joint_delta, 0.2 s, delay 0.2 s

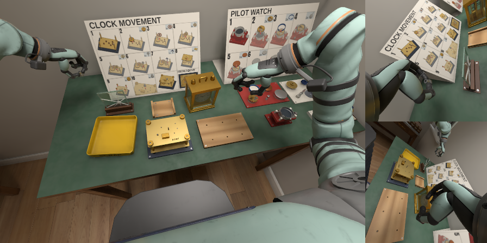R joints 27 47 15 131 136 -136 44, 363 -261 212, 0 0 -100, 54 84 0, 12, tips 14 22 90, 15 56 91, 5 37 62. L joints 74 66 -64 82 116 -61 4, 596 245 160, -3 -4 -100, -76 65 0, 4, tips 15 -26 90, 15 -47 92, 6 -37 53. Torso joints 271. Base. Head -12 53. Camera 114 -15 533, 50 -12 -86, -21 -98 2

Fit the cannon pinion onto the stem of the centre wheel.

R500500500500500500500501t500500500i500499500m500500500 L493509499663470511540497t500494497i501506496m500500500 B500500500
